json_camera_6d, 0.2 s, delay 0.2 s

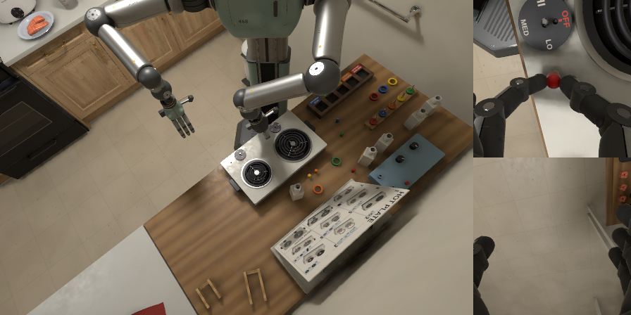R -247 -159 1227, 14 39 91, 51 76 -40, 115, tips 0 -67 145, 23 66 147, 0 66 147, -23 66 147. L 129 -120 1243, 34 25 91, 39 84 -38, 11, tips 0 16 145, 23 -84 142, 0 -12 147, -23 -84 142. Base. Camera 1204, -13 -39 -91
{"right": {"position": [-0.247, -0.159, 1.227], "rotation": [0.849, -0.519, 0.099, 0.511, 0.758, -0.405], "gripper": 0.115, "thumb": [0.000, -0.067, 0.145], "index": [0.023, 0.066, 0.147], "middle": [0.000, 0.066, 0.147], "ring": [-0.023, 0.066, 0.147]}, "left": {"position": [0.129, -0.120, 1.243], "rotation": [0.858, -0.479, -0.185, 0.387, 0.840, -0.380], "gripper": 0.011, "thumb": [0.000, 0.016, 0.145], "index": [0.023, -0.084, 0.142], "middle": [0.000, -0.012, 0.147], "ring": [-0.023, -0.084, 0.142]}, "base": [0.000, 0.000, 0.000]}

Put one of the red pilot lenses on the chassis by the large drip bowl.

{"right": {"position": [-0.246, -0.159, 1.227], "rotation": [0.849, -0.519, 0.100, 0.511, 0.759, -0.403], "gripper": 0.115, "thumb": [0.000, -0.067, 0.145], "index": [0.023, 0.065, 0.147], "middle": [0.000, 0.066, 0.147], "ring": [-0.023, 0.065, 0.147]}, "left": {"position": [0.131, -0.119, 1.243], "rotation": [0.860, -0.478, -0.178, 0.389, 0.840, -0.378], "gripper": 0.000, "thumb": [0.000, 0.013, 0.144], "index": [0.023, -0.088, 0.140], "middle": [0.000, -0.006, 0.145], "ring": [-0.023, -0.087, 0.140]}, "base": [0.000, 0.000, -0.001]}
